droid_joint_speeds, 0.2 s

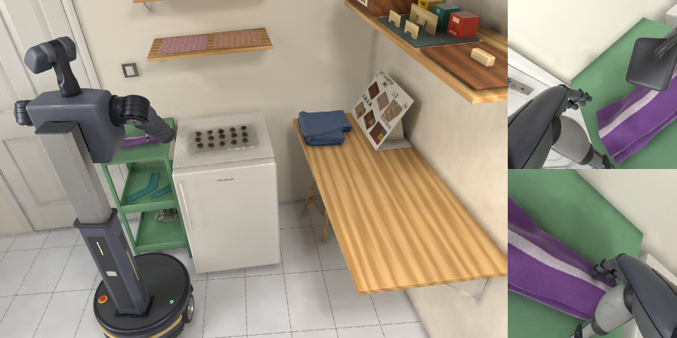R joints 40 3 -47 67 16 -72 32, 595 -11 -11, -19 -4 -98, 97 17 -19, 96, tips 15 -12 123, 20 96 126, 4 106 126, -12 107 122, -28 105 102. L joints 61 43 -84 106 30 -73 79, 551 167 72, -1 0 -100, -99 -13 1, 96, tips 15 12 123, 21 -106 124, 3 -107 125, -13 -107 122, -28 -104 102. Torso joints 828. Base. Camera -1230 -859 1103, 80 11 -59, 9 -99 -7

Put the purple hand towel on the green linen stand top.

[-0.02, 0.03, -0.01, 0.13, -0.05, -0.02, 0.04, 0.04, 0.001, 0.041, 0.003, 0.001, -0.020, 0.000, -0.001, -0.036, -0.001, -0.005, -0.025, 0.000, -0.001, -0.018, 0.008, 0.00, 0.00, 0.00, 0.01, -0.01, -0.01, 0.01, 0.00, 0.000, 0.000, 0.000, 0.000, 0.000, 0.000, 0.000, 0.000, 0.000, 0.000, 0.000, 0.000, 0.000, 0.000, 0.000, 0.000, 0.000, 0.000, 0.00]
